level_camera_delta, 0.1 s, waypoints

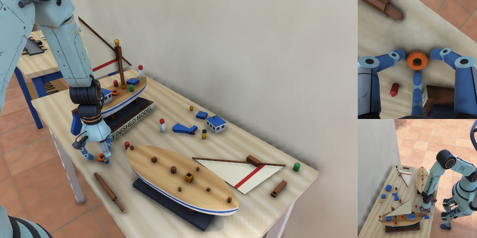R -278 594 645, 0 100 -1, -65 0 76, 54, tips 0 -34 147, 30 18 146, -31 18 147. Base. Camera 614, -1 57 82, 100 1 0

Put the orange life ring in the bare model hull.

R500504500500500500474t500512500i490494500m511494500 B500500500
